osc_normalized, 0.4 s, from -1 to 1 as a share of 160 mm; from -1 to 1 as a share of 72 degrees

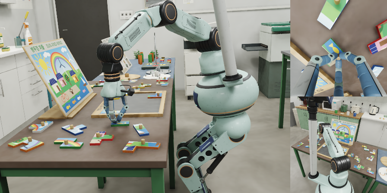R 375 532 27, 0 0 -100, 90 45 0, 8, tips 0 -11 146, 10 5 146, -11 7 147. Base. Camera 142 1630 402, 10 -96 -26, -99 -9 -6

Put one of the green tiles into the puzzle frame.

[0.000, 0.000, 0.088, 0.000, 0.000, 0.000, 1.00, 0.000, 0.017, -0.002, -0.011, -0.004, -0.008, 0.012, -0.007, -0.010, 0.000, 0.000, 0.000]
